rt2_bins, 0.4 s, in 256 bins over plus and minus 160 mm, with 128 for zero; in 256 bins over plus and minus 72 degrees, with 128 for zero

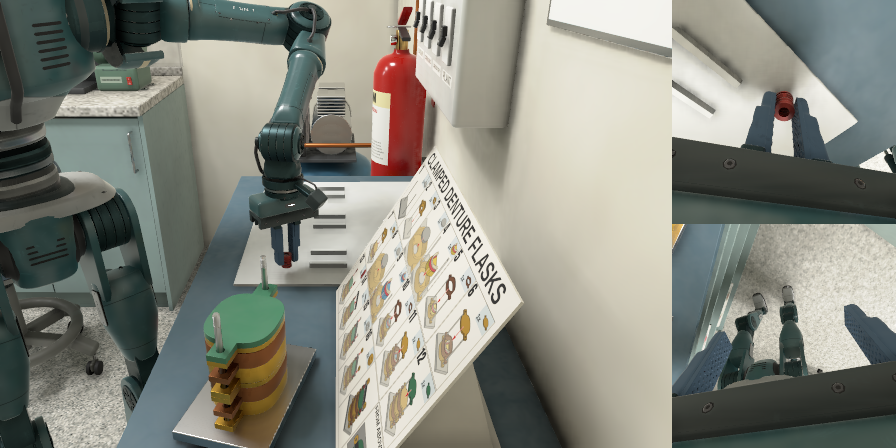R 377 -176 1225, 0 0 -100, 0 -100 0, 110. L 339 324 883, 1 -1 -100, -15 -99 1, 17. Base. Camera 1038 -150 1347, -69 58 -43, 65 76 0

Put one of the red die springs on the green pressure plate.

0 128 128 128 128 128 128 0 160 100 174 129 129 160 255 128 128 128
